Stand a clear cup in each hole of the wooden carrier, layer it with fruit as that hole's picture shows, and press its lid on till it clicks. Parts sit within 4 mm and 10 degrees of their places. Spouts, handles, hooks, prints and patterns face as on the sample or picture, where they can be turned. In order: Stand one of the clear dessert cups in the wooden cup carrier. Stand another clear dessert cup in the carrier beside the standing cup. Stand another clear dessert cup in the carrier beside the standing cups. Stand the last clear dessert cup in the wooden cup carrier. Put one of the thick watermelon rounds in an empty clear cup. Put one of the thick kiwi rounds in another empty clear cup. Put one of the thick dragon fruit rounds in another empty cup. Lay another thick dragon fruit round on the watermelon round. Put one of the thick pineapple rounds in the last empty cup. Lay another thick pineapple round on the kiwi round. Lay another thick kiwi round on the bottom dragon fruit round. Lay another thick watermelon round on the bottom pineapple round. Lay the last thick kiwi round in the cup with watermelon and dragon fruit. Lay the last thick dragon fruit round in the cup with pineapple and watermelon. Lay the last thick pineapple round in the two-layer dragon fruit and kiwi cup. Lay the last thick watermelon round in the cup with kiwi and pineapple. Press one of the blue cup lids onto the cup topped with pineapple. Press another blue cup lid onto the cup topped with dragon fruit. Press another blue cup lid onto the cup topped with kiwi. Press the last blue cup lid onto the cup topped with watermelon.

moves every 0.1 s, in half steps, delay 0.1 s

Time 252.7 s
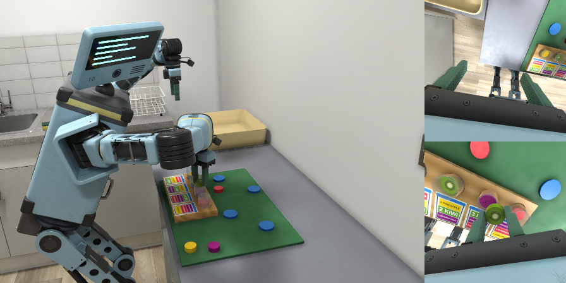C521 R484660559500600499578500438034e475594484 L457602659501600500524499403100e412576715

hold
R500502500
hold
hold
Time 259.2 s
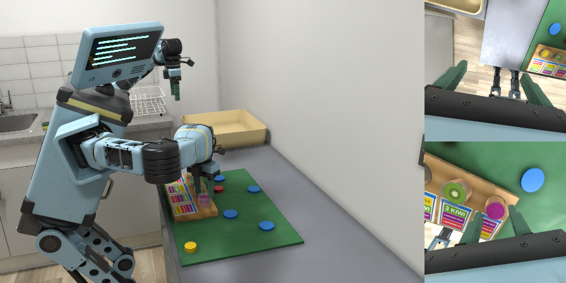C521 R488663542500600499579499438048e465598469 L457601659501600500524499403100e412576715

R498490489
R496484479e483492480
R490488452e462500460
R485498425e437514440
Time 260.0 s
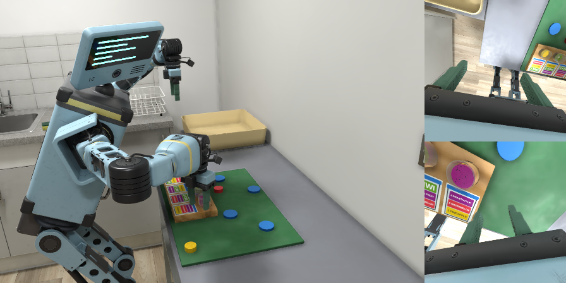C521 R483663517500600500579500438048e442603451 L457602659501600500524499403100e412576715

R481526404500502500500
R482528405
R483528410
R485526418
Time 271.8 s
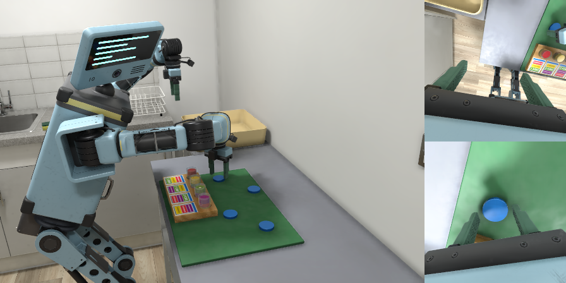C521 R502676604500600500578499438062e487603531 L457601659501600500524499403100e412576715

R500514500
hold
hold
R500500500500500500482
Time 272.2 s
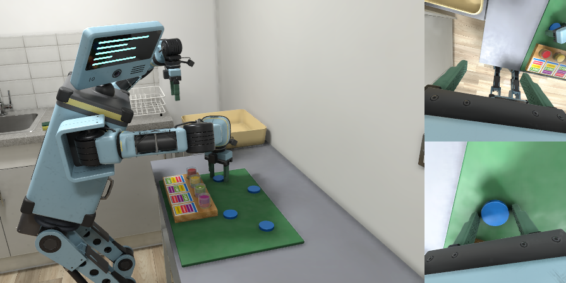C521 R502679604500600500578500438062e487604531 L457601659501600500524499403100e412576715

hold
hold
hold
R499498498
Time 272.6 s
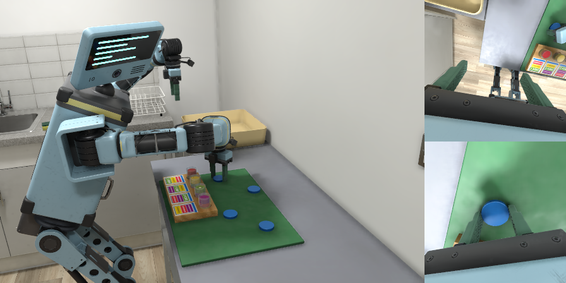C521 R502679604500600500578500438049e487604531 L457601659501600500524499403100e412576715

R494488494500500500493
R487472487500500500504
R470452469
R452438452e496454444
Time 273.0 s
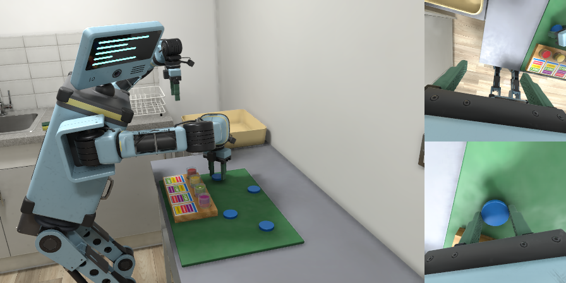C521 R498673601501600500578500438049e487601526 L457602659501600500524499403100e412576715

R442430439e492448432
R437428435e487450428
R437436435e484460432
R438446437e484468435
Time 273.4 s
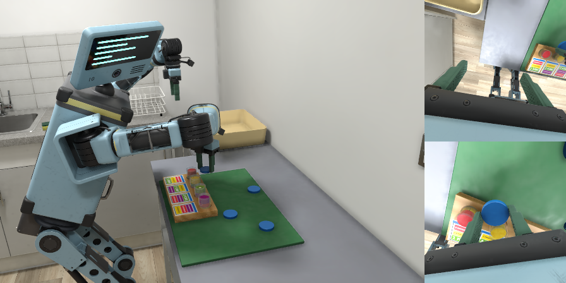C521 R486658588501600500578499438049e484590511 L457601659501600500524499403100e412576715

R452474452e485482453
R471496471
R486508485
hold
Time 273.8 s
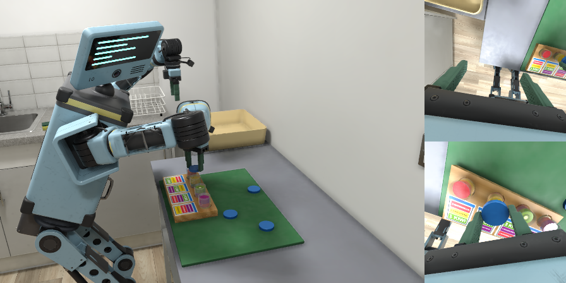C521 R478656581500600500578500438049e482588504 L457602659501600500524499403100e412576715

hold
hold
R500516500
R500530500
R500532500
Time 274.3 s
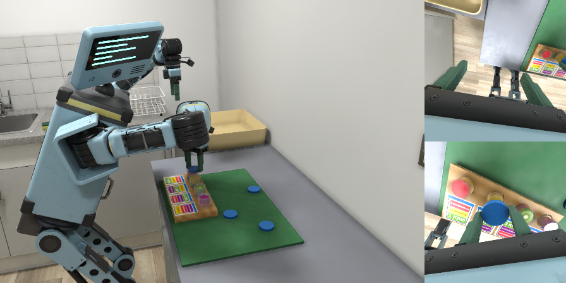C521 R478658580500600500578500438049e482590504 L457601659501600500524499403100e412576715

R500526500
R498520501
R498518501
R501516502
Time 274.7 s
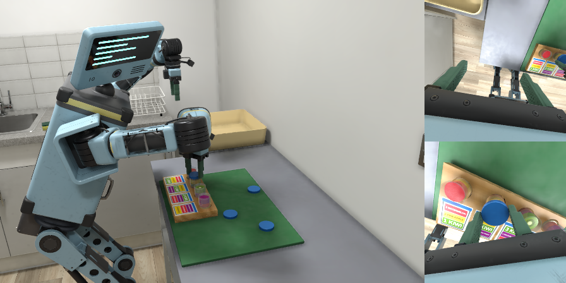C521 R478663581500600500578500438049e483593505 L457601659501600500524499403100e412576715

R500516500
R500516500
R500520500
R500522500
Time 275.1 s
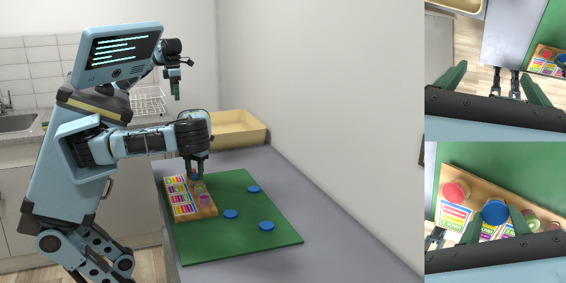C521 R478664581501600500578499438049e483593505 L457601659501600500524499403100e412576715

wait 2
R500526500500500500490
R500530500
R500532500
R499534498499500503500
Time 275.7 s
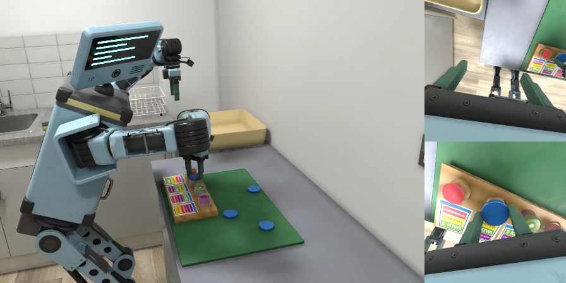C521 R478664581501600500578499438048e483594505 L457601659501600500524499403100e412576715

R500534500
hold
hold
R500518500
R500504500501500502514
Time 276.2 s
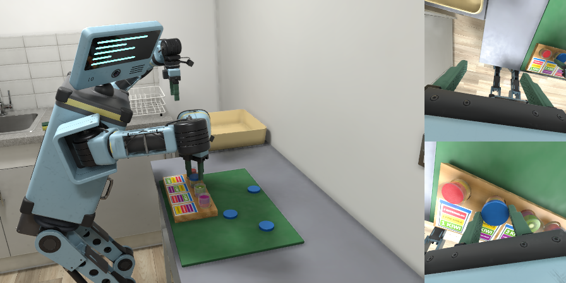C521 R478664581501600500578499438048e483594505 L457602659501600500524499403100e412576715

R498500501
R498500501500500500500e499492503
hold
R500496500
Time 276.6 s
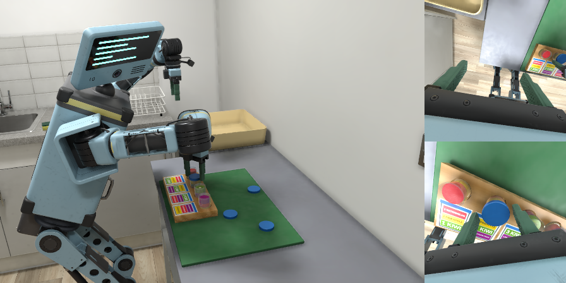C521 R478664581501600500578499438062e483593505 L457601659501600500524499403100e412576715

R503488498
R509474492
R528470469
R548476445
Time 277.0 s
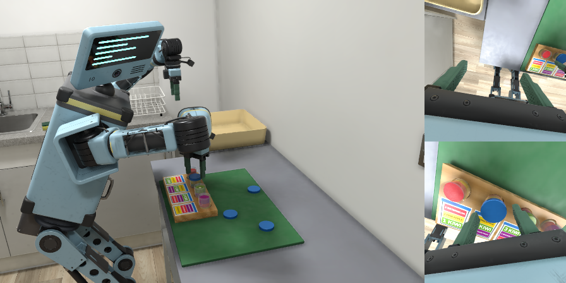C521 R481660578501600500578499438062e482591502 L457601659501600500524499403100e412576715

R564490428
R570504422e476510437
R571514421e474512438
R571516421e476514449
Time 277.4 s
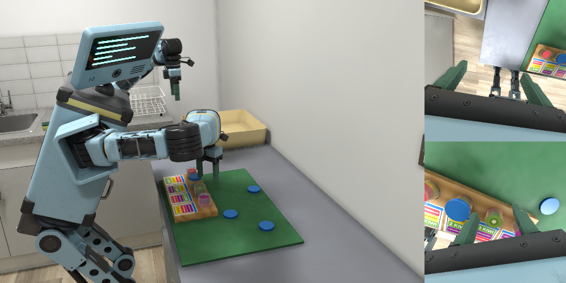C521 R495660562500600500578500438062e477593487 L457601659501600500524499403100e412576715

R570518422e478516457
R570518422e480514463
R570520422
R571518424
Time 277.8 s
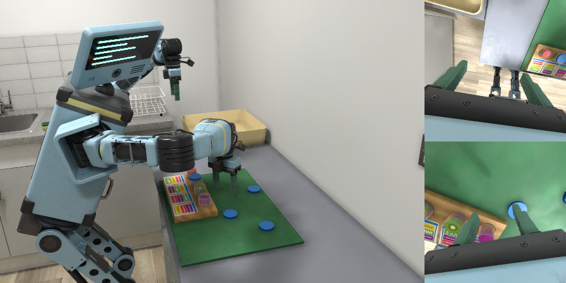C521 R510663545500600500578500438062e472596479 L457601659501600500524499403100e412576715

R569520425
R568520423
R568520423e495508491
R569522425
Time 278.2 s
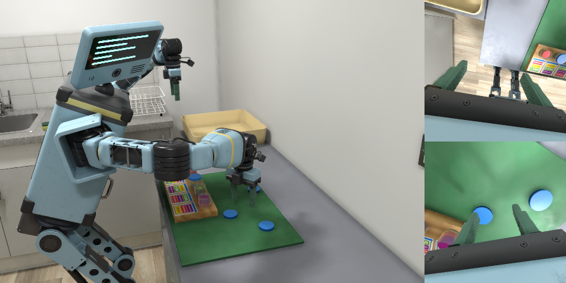C521 R525668528500600499578500438062e470600475 L457601659501600500524499403100e412576715

R568524428
R561528435
R542526453
R523522477
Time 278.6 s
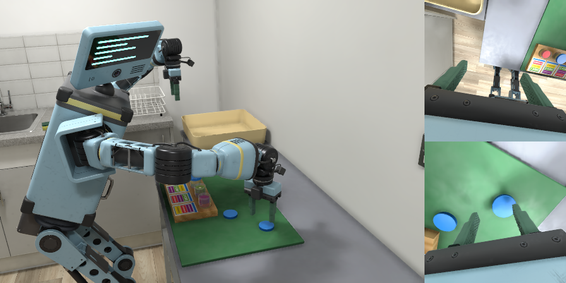C521 R537673514500600499578500438062e471603477 L457601659501600500524499403100e412576715

R509514492
hold
R500500500
hold
R500502500
R500510500
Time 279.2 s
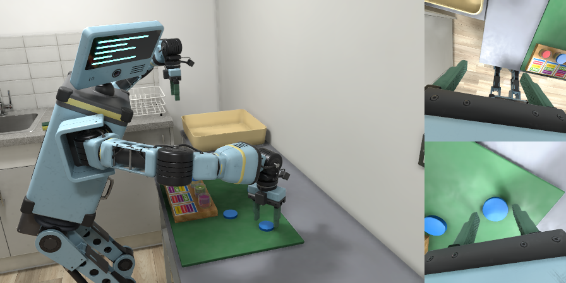C521 R538675513500600499578499438062e472604477 L457601659501600500524499403100e412576715

R500518500
R501518502
R501514502
hold
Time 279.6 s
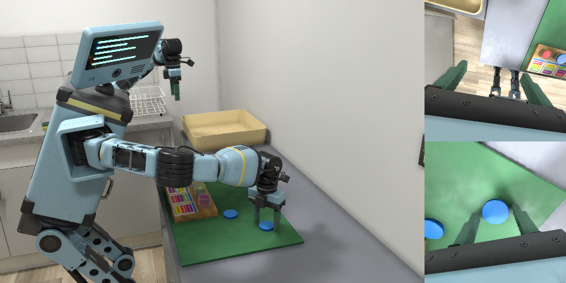C521 R539678514500600499578499438062e472606478 L457601659501600500524499403100e412576715

hold
R500500500500500500482
hold
hold
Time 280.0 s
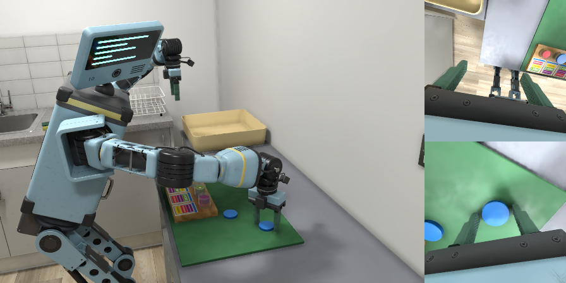C521 R539679514500600499578499438053e472606478 L457601659501600500524499403100e412576715

hold
hold
R492490502500500500494
R482476509
R458462523e485476479
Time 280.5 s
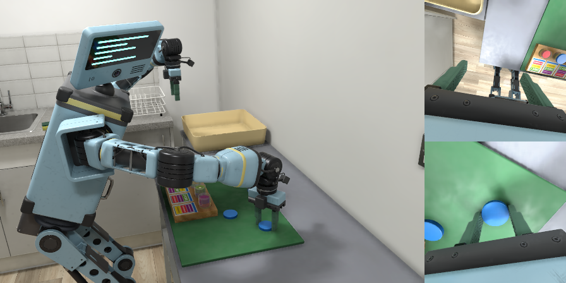C521 R537677514500600499578499438048e471605477 L457602659501600500524499403100e412576715

R434454538e479470473
R419452544
R412450547
R412454547
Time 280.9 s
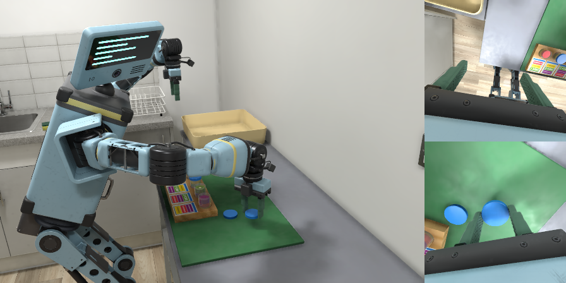C521 R524668522501600499578498438048e466600470 L457601659501600500524499403100e412576715

R409456551
R409460551
R409462551e492478495
R411468550
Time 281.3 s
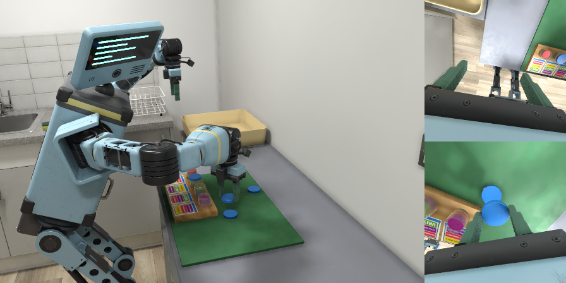C521 R504659533501600499578499438048e463596467 L457602659501600500524499403100e412576715

R418476546
R438494533
R466504521
R485508509
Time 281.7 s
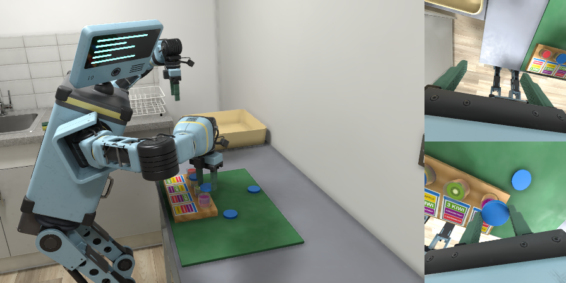C521 R489655541501600499578499438048e463594469 L457602659501600500524499403100e412575715

R495504503
hold
hold
R501514502
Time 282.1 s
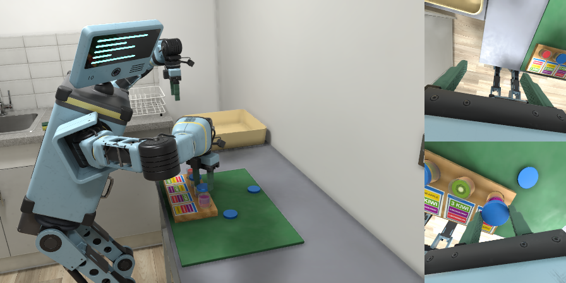C521 R488656542500600500578499438048e464595469 L457601659501600500524499403100e412575715

R503528501
R502532499
R500528500
R500522500
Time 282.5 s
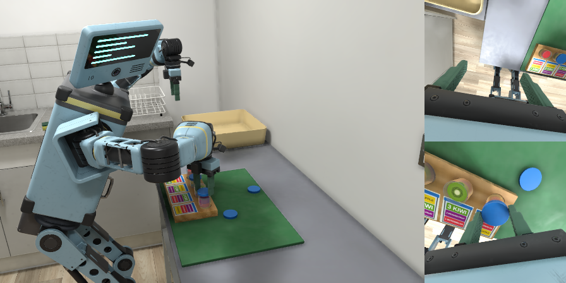C521 R488662542500600499578499438048e464597469 L457601659501600500524499403100e412575715

R500518500
R500520500
R500522500e503504501
R500528500e504502502
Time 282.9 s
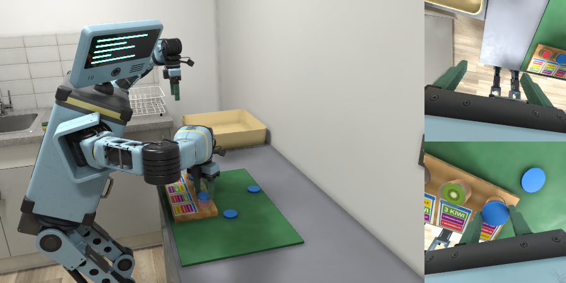C521 R488664542501600500578499438048e465598469 L457601659501600500524499403100e412576715

R500534500
R499536498
hold
hold
hold
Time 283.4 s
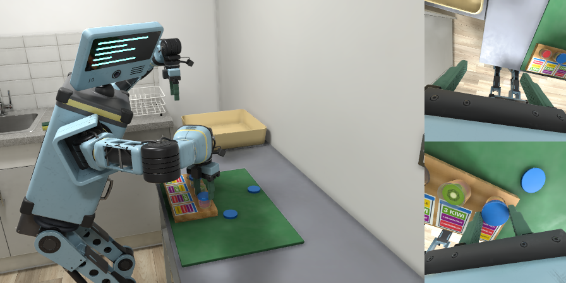C521 R488664542501600499578499438048e465597469 L457601659501600500524499403100e412577715

R500518500
R500504500499500503514
R498500501
hold
hold
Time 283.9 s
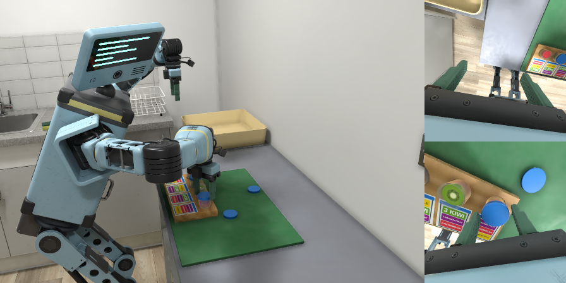C521 R488664542500600499578499438062e465598470 L457602659501600500524499403100e412577715

R500496500
R505486497
R513474494500502500500
R540470485500504500500
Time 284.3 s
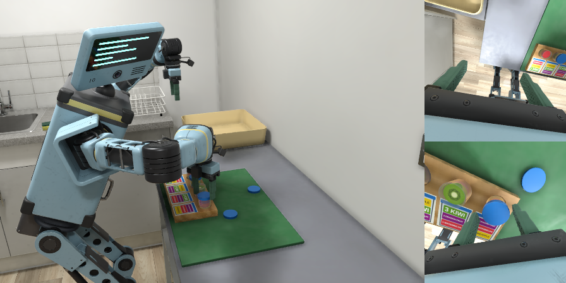C521 R489662542500600499578499438062e464597469 L457601659501600500524499403100e412576715

R569476474500506500500
R583498468500506500500e505496504
R585526467500506500500
R563558476500506500500
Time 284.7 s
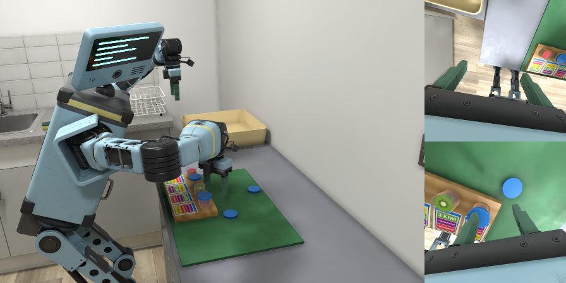C521 R503659536500600499576500435062e465596470 L457601659501600500524499403100e412576715

R537580487500506500500
R514568496
R503546498499504498500
R500522500
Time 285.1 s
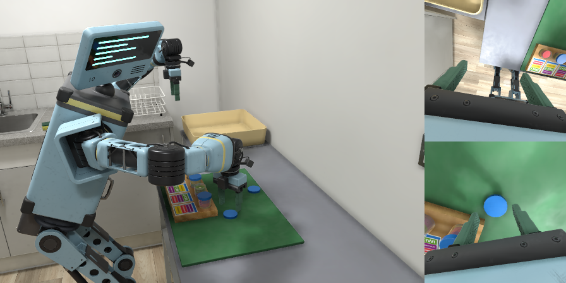C521 R510673534500600499573500432062e467602472 L457601659501600500524499403100e412576715

hold
hold
hold
R499510498
R499518498
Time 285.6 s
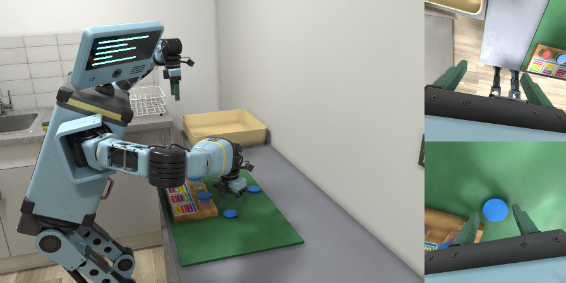C521 R510675534500600499573499431062e467602472 L457601659501600500524499403100e412576715

R499520498
R500514500
hold
hold
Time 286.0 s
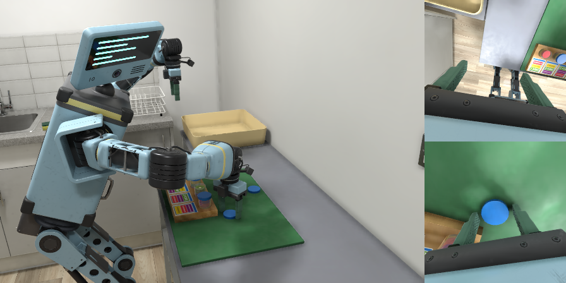C521 R510679533500600499573499431062e468604472 L457601659501600500524499403100e412576715

R500502500500500500482
hold
hold
hold
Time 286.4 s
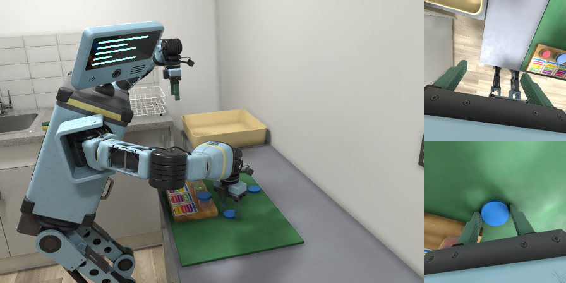C521 R510679534500600499573499431050e468604472 L457601659501600500524499403100e412576715

R500496500
R500484500502500499492
R498468504e495480496
R490442511
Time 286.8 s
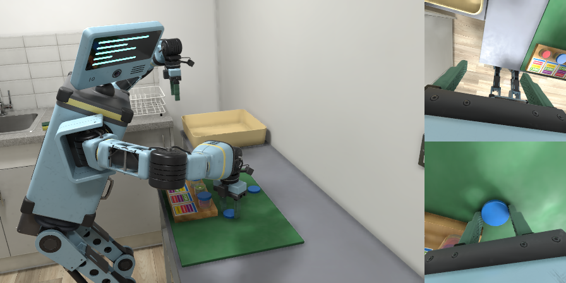C521 R510677534500600500573499431049e467602471 L457601659501600500524499403100e412576715

R479420522
R461420540
R446432557
R434448568
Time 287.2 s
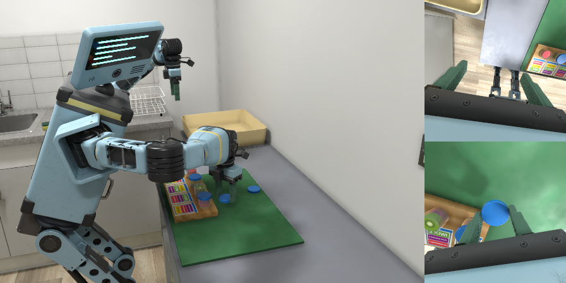C521 R504661540501600500572499431049e467596473 L457601659501600500524499403100e412576715

R428462574e523470538
R428476574e524472544
R432488569e525478545
R452506548
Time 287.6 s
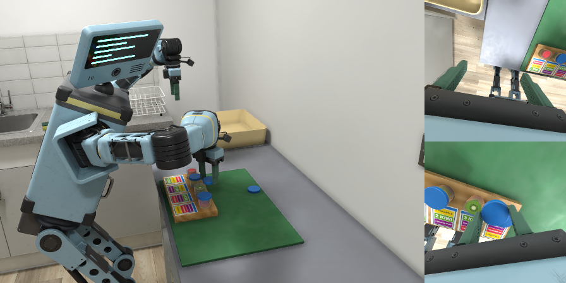C521 R489654556501600500572499431049e473590482 L457601659501600500524499403100e412576715

R474512527501500502500
R490512511
hold
hold
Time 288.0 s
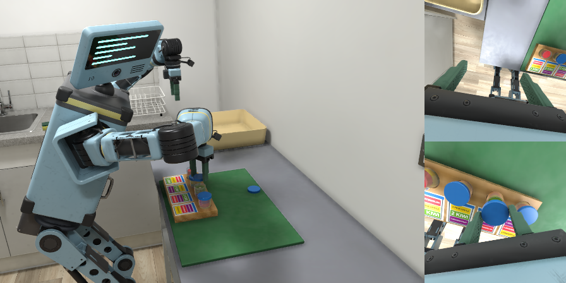C521 R484656561500600500572500431049e475591485 L457601659501600500524499403100e412576715

hold
R499514498
R499528498
R499532498
